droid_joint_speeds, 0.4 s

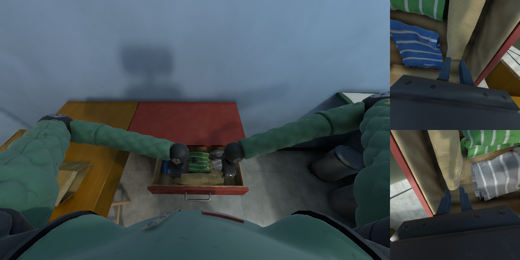R joints 79 48 -125 138 56 -65 8, 385 -157 729, -9 6 -99, 100 0 -9, 21. L joints 63 39 -107 134 58 -91 9, 386 102 727, -8 16 -98, -100 2 9, 21. Torso joints 682. Base. Head 0 52. Camera 137 -1 1434, 62 0 -79, 0 -100 0

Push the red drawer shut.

[0.13, 0.24, 0.00, 0.19, -0.12, 0.06, -0.05, 0.77, 0.04, 0.11, 0.06, 0.20, -0.13, 0.04, 0.07, 0.79, -0.002, 0.000, 0.000, 0.000, 0.00, 0.00]
